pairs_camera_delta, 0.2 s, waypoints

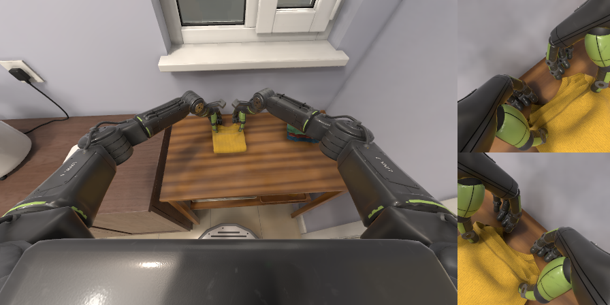R 44 -135 768, -18 68 71, -36 -71 60, 54, tips 15 14 125, 21 82 126, 4 84 125, -13 81 121, -27 82 109. L -53 -128 764, 22 67 71, -20 75 -64, 47, tips 16 -18 124, 21 -79 125, 4 -82 125, -12 -79 122, -27 -79 110. Base. Head 0 57. Camera 598, 0 -54 -84

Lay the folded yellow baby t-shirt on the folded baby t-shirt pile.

R: position x=+1 y=+2 z=+0 rotation rx=-1.0 ry=+0.0 rz=+0.0 grip=-19 thumb thumb_x=+0 thumb_y=+13 thumb_z=-2 index index_x=+0 index_y=-8 index_z=-1 middle middle_x=+0 middle_y=-7 middle_z=-1 ring ring_x=+0 ring_y=-4 ring_z=+0 little little_x=+0 little_y=-4 little_z=+0 | L: position x=+0 y=+3 z=+0 rotation rx=-1.1 ry=-0.2 rz=+0.0 grip=-13 thumb thumb_x=+0 thumb_y=-10 thumb_z=-2 index index_x=+0 index_y=+6 index_z=-1 middle middle_x=+0 middle_y=+5 middle_z=+0 ring ring_x=+0 ring_y=+5 ring_z=+0 little little_x=+0 little_y=+3 little_z=+0 | base forward=+0 left=+0 turn_left=+0.0
